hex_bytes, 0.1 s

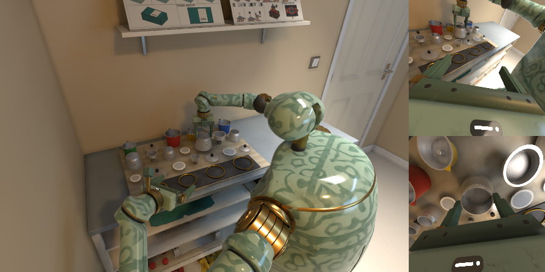R -4 674 1080, 0 100 1, 99 0 11, 71. L -92 547 571, 41 32 85, 90 -2 -43, 110. Base. Camera 1637, 0 53 85, 100 0 0

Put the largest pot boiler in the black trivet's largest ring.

7728A277F80080080071D800800800800800800000800800800
